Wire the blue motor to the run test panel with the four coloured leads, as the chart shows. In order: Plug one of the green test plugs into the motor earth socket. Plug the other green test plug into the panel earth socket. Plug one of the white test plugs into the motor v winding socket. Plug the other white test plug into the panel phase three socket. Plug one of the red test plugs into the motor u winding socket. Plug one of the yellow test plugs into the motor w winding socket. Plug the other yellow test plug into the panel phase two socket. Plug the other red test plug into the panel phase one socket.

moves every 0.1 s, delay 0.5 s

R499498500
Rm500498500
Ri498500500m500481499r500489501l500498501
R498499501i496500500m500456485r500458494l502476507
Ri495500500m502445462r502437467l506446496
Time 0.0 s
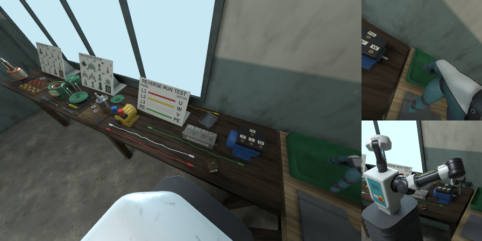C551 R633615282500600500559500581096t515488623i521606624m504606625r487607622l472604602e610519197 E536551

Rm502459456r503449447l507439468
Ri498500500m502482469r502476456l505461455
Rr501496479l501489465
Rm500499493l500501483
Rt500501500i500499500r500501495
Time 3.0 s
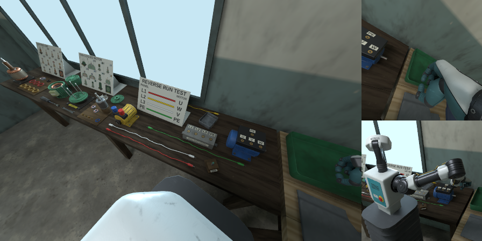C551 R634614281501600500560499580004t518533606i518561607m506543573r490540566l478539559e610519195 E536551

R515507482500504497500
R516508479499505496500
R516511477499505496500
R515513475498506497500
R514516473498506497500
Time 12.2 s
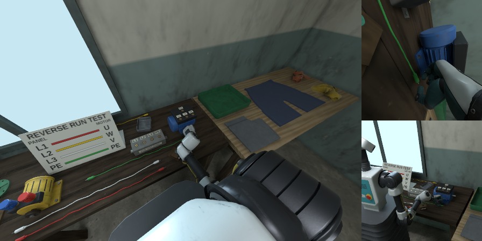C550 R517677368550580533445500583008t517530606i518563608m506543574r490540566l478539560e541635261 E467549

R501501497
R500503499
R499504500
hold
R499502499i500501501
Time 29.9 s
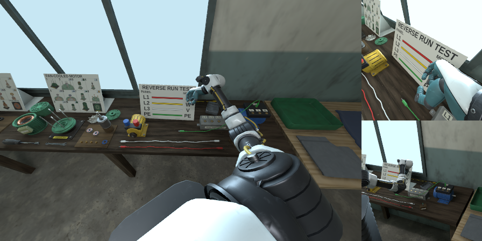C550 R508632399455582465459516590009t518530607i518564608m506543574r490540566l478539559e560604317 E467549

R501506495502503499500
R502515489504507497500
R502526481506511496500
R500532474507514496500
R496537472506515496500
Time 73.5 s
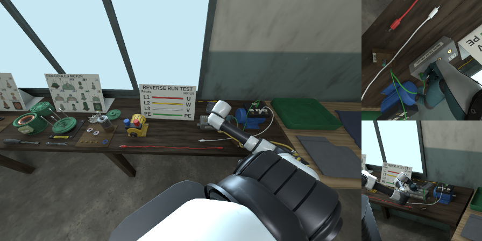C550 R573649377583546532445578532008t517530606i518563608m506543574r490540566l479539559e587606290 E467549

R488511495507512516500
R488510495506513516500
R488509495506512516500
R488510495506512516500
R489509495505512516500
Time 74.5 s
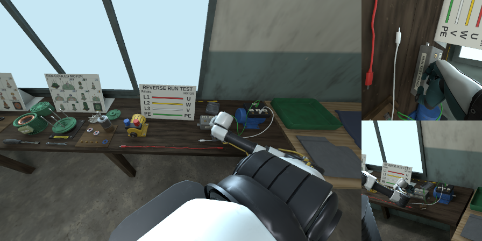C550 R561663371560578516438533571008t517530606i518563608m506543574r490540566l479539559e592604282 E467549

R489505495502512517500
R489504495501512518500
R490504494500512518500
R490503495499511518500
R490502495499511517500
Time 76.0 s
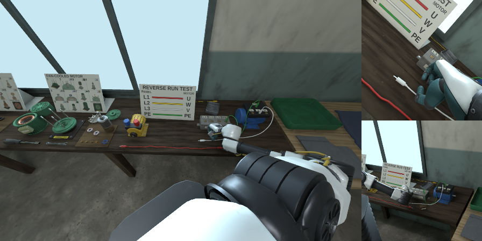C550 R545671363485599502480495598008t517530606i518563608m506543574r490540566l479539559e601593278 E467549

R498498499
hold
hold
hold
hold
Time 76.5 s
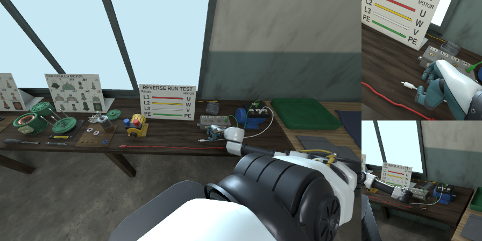C550 R541670360462593498494500600008t517530606i518563608m506543574r490540566l479539559e603590278 E467549

hold
R499499500
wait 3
R494510500500499499500
R488521498500497499500
R484527497
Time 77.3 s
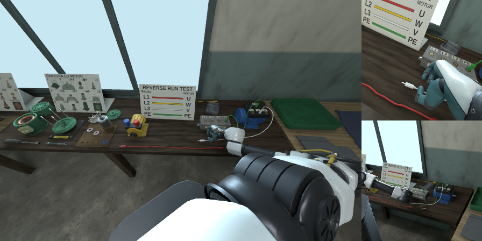C550 R541670360461592498495500600008t517530606i518563608m506543574r490540566l479539559e603589278 E467549

R486524498500498500500
R489520499
R490517499
R493511500
hold
Rt500500501
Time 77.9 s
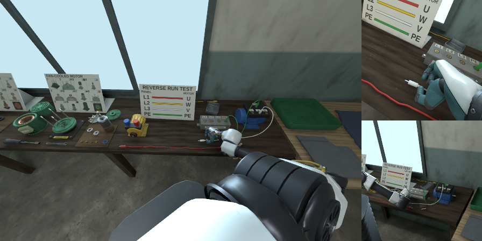C550 R538677359461592497492500600008t517530606i518563608m506543574r490540566l479539559e596602272 E467549

Rt500504501i500496501
hold
Rt500504500i501495500
R500502499t500503500i501495500
Ri500497500
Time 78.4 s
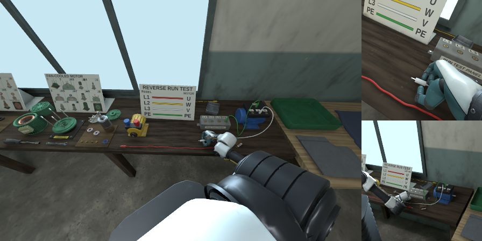C549 R534684360461592497491500600008t517530606i518563607m506543574r490540566l479539559e589612269 E467549

Rt500502498i500496498
Rt501508496i502491495m500500497r500500497l500500497
Rt501513493i503487492l501500497
Rm500500497r500500497
Rt501514493i502487493m500500497r500500497l501501498
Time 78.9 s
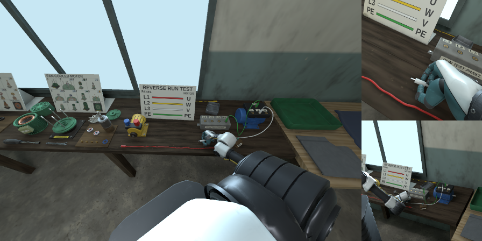C550 R534684360461592497491500600002t518534606i519558608m506543574r490540566l479539559e589612269 E467549

Rm500500497l500500498
Rm500500497r500500497l500500498
Rm500500497r500500497l500500498
hold
R501499500i501486492m500500497r500501497l500501498
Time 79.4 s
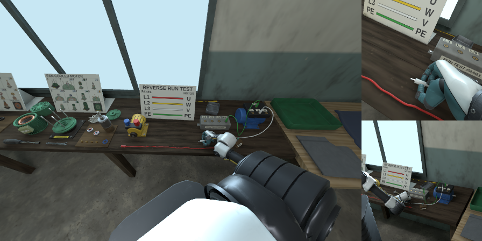C550 R534684360461592497492500600000t518535605i519557606m507543571r490540563l479539557e589612269 E467549

R503497501
R507492501500501499500
R513484502501501498500t502513494i502488493m500501498r499501499l500501499
R515476502501501494500t501508496i501492496l500501499
R513471503502499488500t501505498i501494498r499501499l500501499
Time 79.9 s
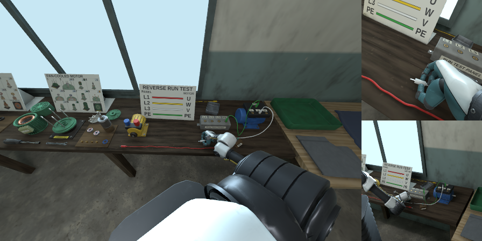C550 R534684360461592497492500600000t518535605i520557607m507543566r491540559l479540553e589612269 E467549

R508473503502499484500m500501499r500501499
R504481503502499481500i501494497m500501500r500502499
R503488502502500480500t501508496i502492495
R502492502501500480500t500507497i501493496
R501491502501500480500t500506497i501494496
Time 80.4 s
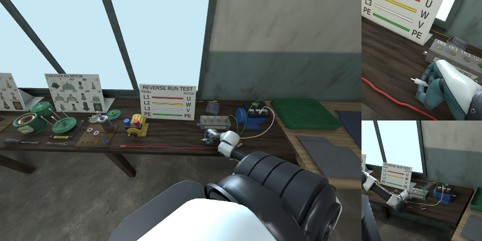C550 R540678360466594498493500600001t518535606i519557607m507544563r490542557l478541551e597602272 E467549

R500489503501500480500
R498485504502499480500
R496482507502499480500i501494497
R493478509503499480500t501507497i501493496
R490474511505499481500t501506498i501494497
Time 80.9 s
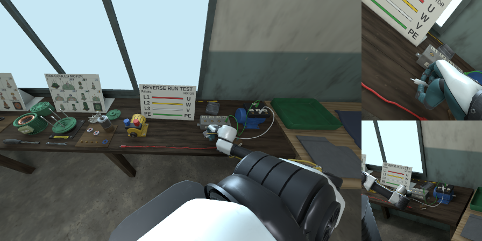C550 R544671362497600501492499600001t518535606i518557608m507545563r490543556l478542551e594606273 E467549

R489472513506499481500t501508497i501492496
R490472515505500480500t501509496i502491495
R494475516504501480500t501506497i501494497
R500480517503502480500t501507497i501493496
R506485518502503480500t501506497
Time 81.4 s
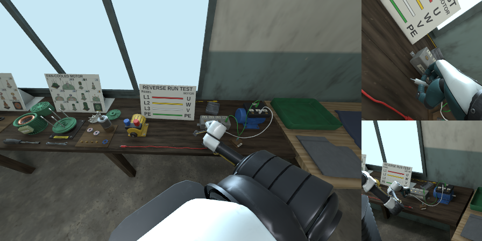C550 R544664364526596504490498600001t518535606i518557608m507545563r490543556l478542551e580618272 E467549

R511488520501504480500i501494496
R516491520500505481500t501507497i501493496
R521494521500505481500t501506497i501494497
R525497522500505480500t501508496i502493496
R529499522499505480500t500506497i501494497
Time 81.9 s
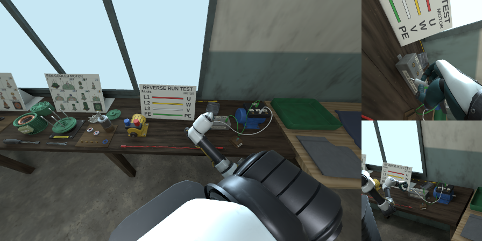C550 R543651372555583511489494599001t518535606i518557608m507545563r490543556l478542551e558630275 E467549

R531502522499505481500t501508497i502492496
R532505520498504481500t501506498i501494497
R527511516498504483500t501507497i501493496
R519517511498502488500
R510517505499501494500t501506497
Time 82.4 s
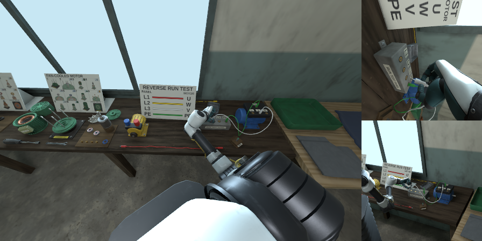C550 R553647382580560505496497600001t518535606i519557608m507545563r490543556l478542551e550630285 E467549

R504510501i501494497
hold
hold
hold
hold
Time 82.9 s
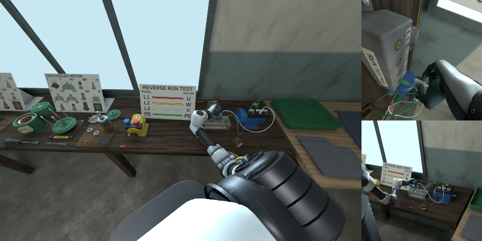C550 R567652391594534497503501600001t518535606i519557608m507545563r490543556l478542551e547627293 E467549

hold
R500498499
hold
hold
hold
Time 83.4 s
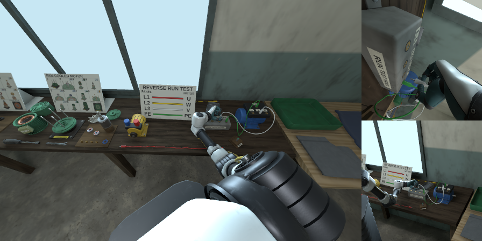C550 R568654391594533497503501600001t518534606i519557608m507545563r490543556l478542551e547627294 E467549

hold
hold
R500504499502500499500
R500509500503500499500
R500510500503500499500
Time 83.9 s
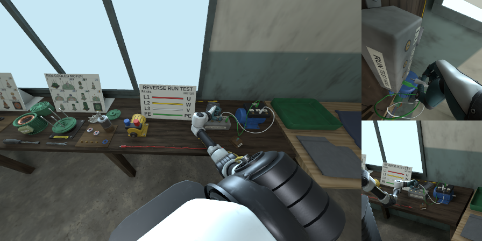C550 R568654391594533497503501600001t518534606i519557608m507545563r490543556l478542551e547627294 E467549

R500506500
R500504499
R500504499
R499504499
R499504499
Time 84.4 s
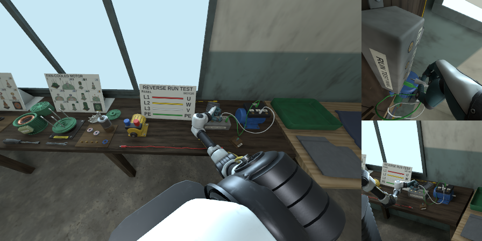C550 R568656391595533498503498600001t518534606i519557608m507545563r490543556l478542551e546627294 E467549

hold
hold
Rt501507497i501493496
Rt501508496i501492495
Rt501510495i502490494
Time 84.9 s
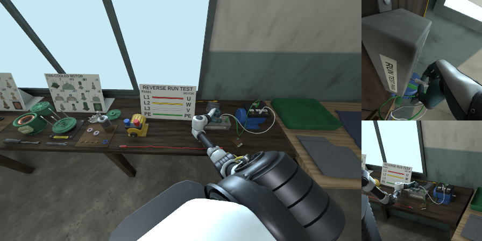C550 R569659391595532498503497600001t518534606i519557608m507545563r490543556l478542551e545627294 E467549

R500501499t502516492i503485491r500500501
R500505498t503521487i504480486
R500509496t504523486i505479485
R499511495t504523485i505478484
R499512495r500500499
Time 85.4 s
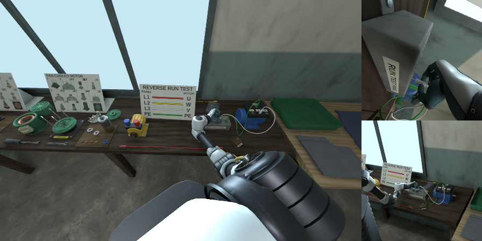C550 R569660391595532498503497600001t518535606i519557607m507545563r490543556l478542551e545627294 E467549

R500515495t504522486
R500517495
R500515495
R500514494
R500513493
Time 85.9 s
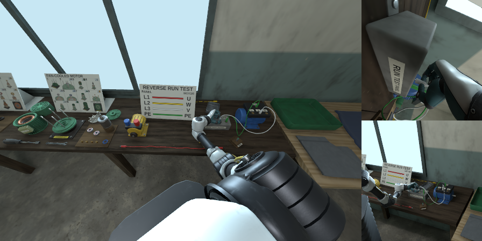C550 R569662391595532499503496600000t517536605i518557608m507545563r490543556l478542551e545627294 E467549

R500510495t504511494i503487493
R500504498t501500500i500499500
R500501499t501497500i500501500
R501498500t501495502i500503500
R501493501500500500500t501494501i499505499m500499503r500499502l500499501
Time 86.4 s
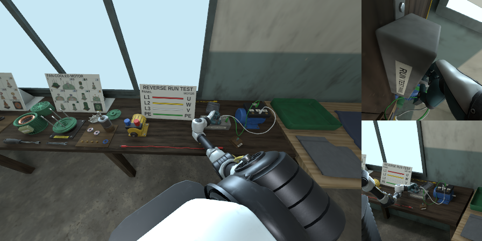C549 R569664392595532499503495600000t514537605i518558608m507545563r490543556l478542551e544627295 E467549

R500487500500500503500t502494501m500499506r500497503l501497503
R499486500500500505500t503497500r500499505l500499504
Ri500500499m500500506r500499503l500499503
R499496499i500499500m500500505r500500502l500501504
Rt500501500m500499505r500501504l501499504
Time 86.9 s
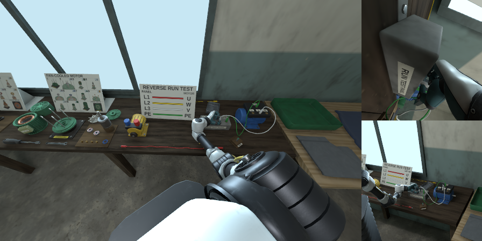C550 R569664391594533498503497600004t515534606i518561608m507545563r490543556l478542551e544627294 E467549

Rr500500504l501499504
R499498499r500500503
R493495499
R486491499500499500500r500499501
R477486499500498501500
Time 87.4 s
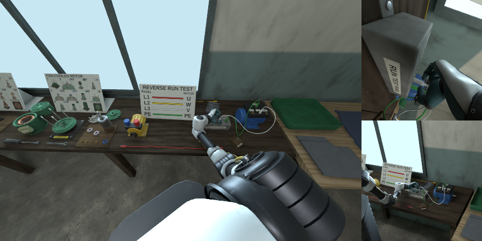C550 R569661391593537498503498600009t518530606i518564608m507544572r490541561l478540556e546627294 E467549

R471484496500497502500r500499501
R468485489501493505500
R470490481500489508500
R479497476500486510500
R486502473500485510500
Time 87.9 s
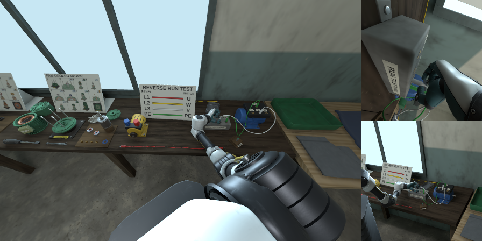C550 R565659391593537499502498600008t517530606i518564608m507543574r490541565l479539559e544627293 E467549

R487505470499485511500
R484506467498486512500
R478509464496488513500
R474513461494489513500
R471514461493488512500
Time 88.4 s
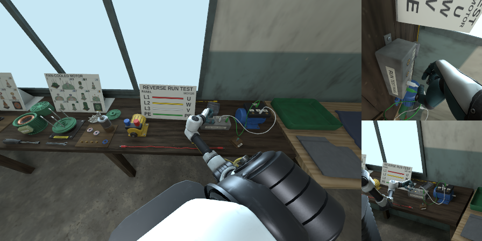C550 R552656385587548513487497599008t517531606i518564608m507543574r490540566l479539559e548631281 E467549

R469515462492487511500
R468515462492486510500
R469513464494486509500
R475509470496487507500
R481505478497490506500
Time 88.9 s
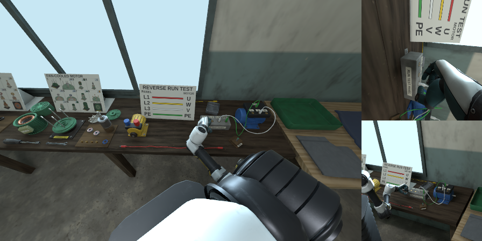C550 R542661369571565527466497594008t517530606i518564608m507543574r490540566l479539559e554633262 E467549

R489502488
R495500496
hold
hold
hold
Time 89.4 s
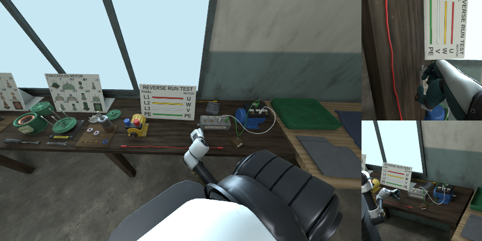C550 R529668354554577534447500585008t517530606i518564608m507543574r490540566l479539559e551632247 E467549

hold
R498500500
hold
hold
hold
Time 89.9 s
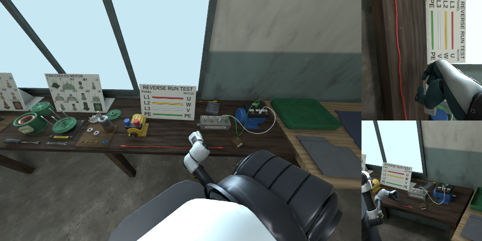C550 R526669351551579535444500583008t517530606i518564608m507543574r490540566l479539559e551632244 E467549

B500500499
B503501493
B509503481
B516506467
B522508454
B527509443
R498499501 B531510433
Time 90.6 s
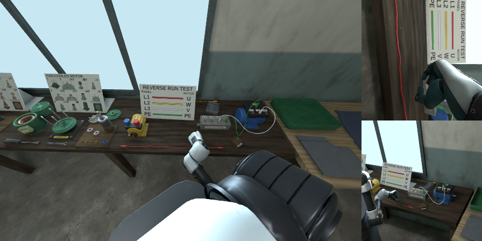C549 R526669351550579535444499583008t517530606i518564608m507543574r490540566l479539559e550632244 E467549

B534511427
B536511423
B536511421
B536511421
B534510427
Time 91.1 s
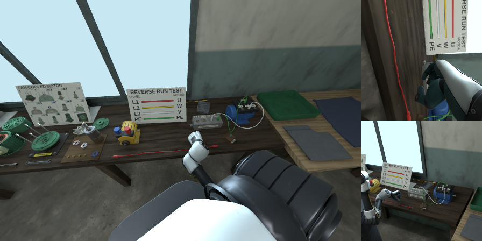C549 R525669351551579535444500583008t517530606i518564608m507543574r490540566l479539559e551632245 E467549

B531510434
B527509443
B521507454
B515505467
B508503481
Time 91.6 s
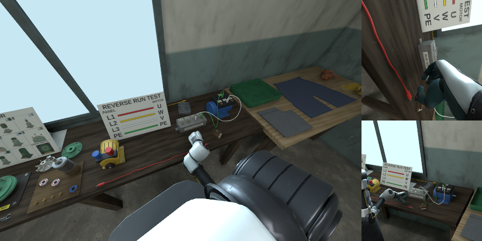C549 R526669351551579535444500583008t517530606i518564608m507543574r490540566l479539559e551632245 E467549

hold
hold
hold
hold
hold
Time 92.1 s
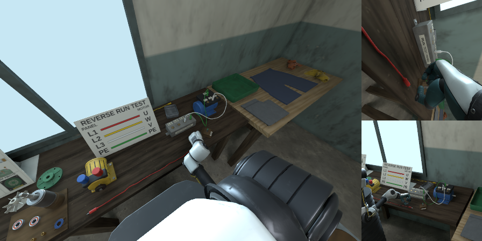C550 R526669351551579535444500583008t517530606i518564608m507543574r490540566l479539559e552632244 E467549

hold
hold
hold
hold
R499511501500501500500
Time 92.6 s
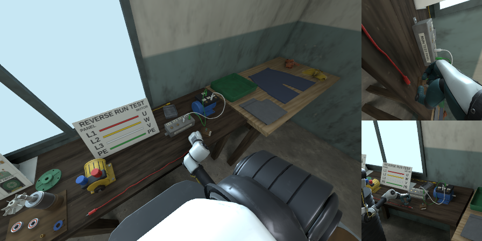C549 R526669351551579535444500583008t517530606i518564608m507543574r490540566l479539559e550632244 E467549

R498522503500502499500
R498527502500502499500
R498524502
R499521500
R500517500
R500510500
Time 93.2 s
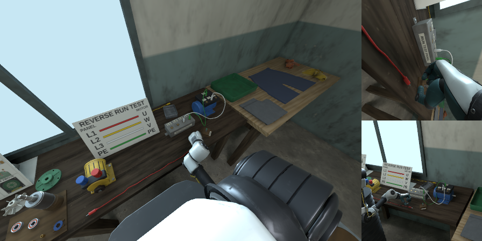C549 R526672351551579534444500583008t517530606i518564608m507543574r490540566l479539559e550632245 E467549

R499503500
hold
Rt500504500i500496500
hold
Rt500504500i500495500
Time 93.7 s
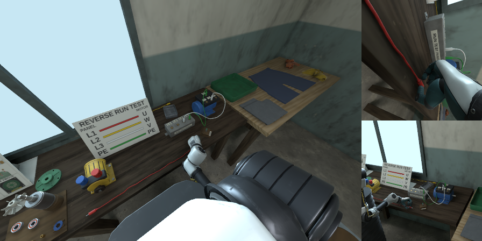C550 R526682352552578534445500584008t517530606i518564608m507543574r490540566l479539559e549633246 E467549

R500502499t500503500i500495500
Rt500501500
Rt501500499i501498499
Rt501506496i501493496m500500498r500501498l500501498
Rt502512493i503488493m500500497r500500497l501500497
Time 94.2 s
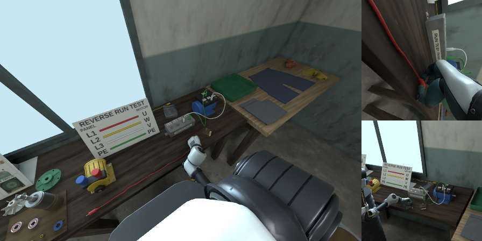C549 R526683352552578534445499584003t517534606i518561607m507543574r490540566l479539559e549633246 E467549

Rt502513493i503487493m500500497l501500497
Rt502514493i502486493m500500497r500500497l501500497
R500504497m500500497r500500497
Rm500500497l500500498
Rm500500497r500500497l500500498
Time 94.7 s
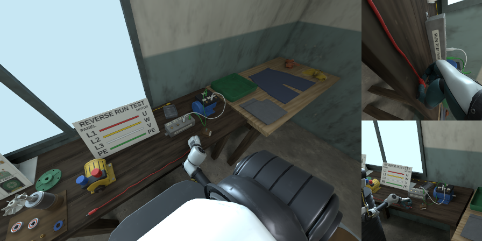C549 R526683352552578534445499584001t518535605i519559607m507543572r490540564l479539558e549633246 E467549

hold
Rm500500497r500501497l500501498
hold
hold
Rt504513493m500501498r499501499l500501499
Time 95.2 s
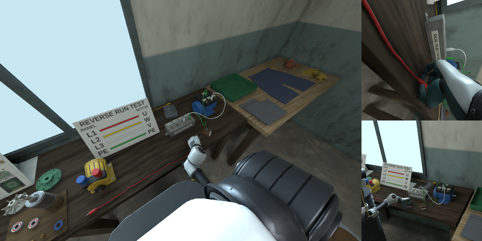C549 R525682352551579535445499584000t516536605i521558607m507543568r491540560l479539554e549633246 E467549

hold
R501501500
R501498500t503514493m500501499r500501499l500501499
R501489502500502500500
R500478504501503502500
R499466507503505506500t503509495i500490494r500501499
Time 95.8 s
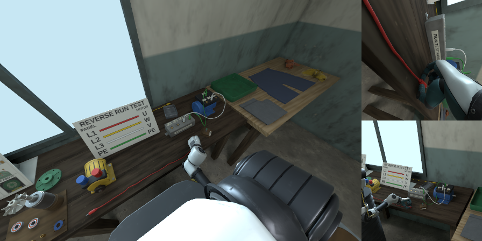C549 R525682352551579535445499584001t517535605i521558607m507544563r490541557l478541552e549633246 E467549

R498459511504508510500t502505498i499494497
R498458514505511514500t502507497i500493496
R498461516506512516500t501509496i501492496
R498468515507512516500t500506497i500495497
R498472516507512515500
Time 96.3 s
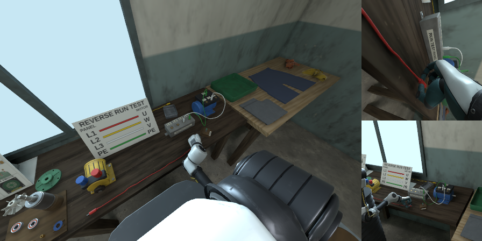C550 R526675353550580534448496586001t518535606i520558608m507545563r490542556l478542551e550633246 E467549

R498474516507512516500i501495497
R497475516507511516500
R497475516507511516500
R497475517507511516500
R498474518507511516500
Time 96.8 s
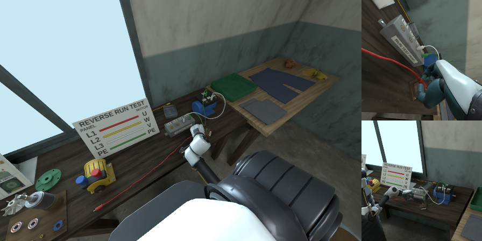C550 R525659360535587534469476592002t519535606i518558607m507545563r490543555l478542551e554632253 E467549

R498474519508511516500
R498473520508511516500
R498472521508511515500
R499471522508511515500
R500471523508512515500
